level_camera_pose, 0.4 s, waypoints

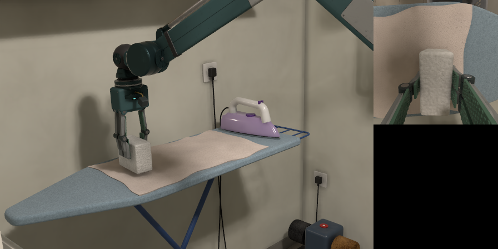R -201 453 1438, 0 100 0, -81 0 -59, 59. Camera 1417, -1 26 97, 100 5 0
R450613609500600500419500441059

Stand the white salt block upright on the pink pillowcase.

R450613609500600500419500441050
